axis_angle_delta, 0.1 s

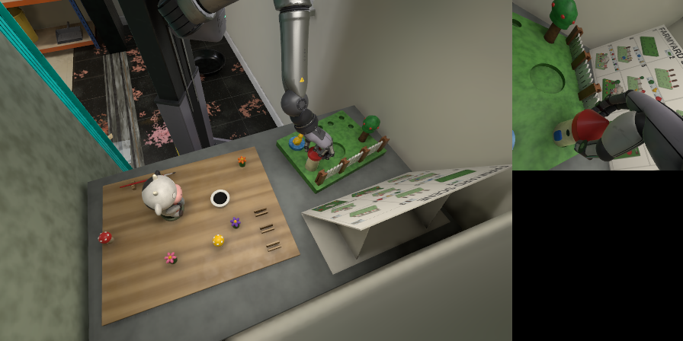R 495 -332 106, -1 0 -100, 98 -22 -1, 42, tips 13 12 105, 20 66 106, 5 66 105, -8 36 47. Base. Camera 387 -808 702, -9 53 -84, 98 19 1

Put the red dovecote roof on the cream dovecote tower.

position: 0.0 -0.1 -0.3; rotation: -0.61 -0.76 -0.20 0.1; gripper: 2.7; thumb: 0.1 1.5 -0.2; index: -0.1 -0.7 0.0; middle: 0.0 -0.7 -0.1; ring: 0.0 0.0 0.0
base: 0.0 0.0 0.0
